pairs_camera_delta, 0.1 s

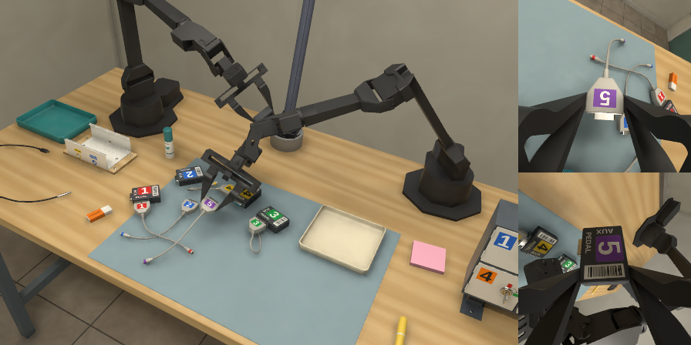R 9 -146 1172, 61 76 20, 78 -62 -2, 49. L -113 71 1105, -54 82 19, -83 -56 5, 39. Camera 828, 4 -78 -62

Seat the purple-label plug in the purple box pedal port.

R: position x=+0 y=+3 z=+2 rotation rx=-0.3 ry=-0.8 rz=+0.0 grip=-10 | L: position x=+3 y=-8 z=+8 rotation rx=+3.6 ry=-5.0 rz=+5.0 grip=-10
